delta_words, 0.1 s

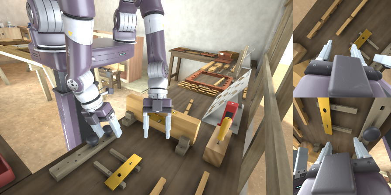R -112 386 447, 36 93 3, -89 34 31, 72. L 60 345 407, 4 84 -54, -99 9 7, 62. Base. Camera 504, 3 45 89, 100 -7 0

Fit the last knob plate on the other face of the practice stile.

R left 30 down 3 away 6 cw 6 tipleft 8 L left 26 down 23 near 22 tipnear 4 cw 9 tipleft 2 B500500500
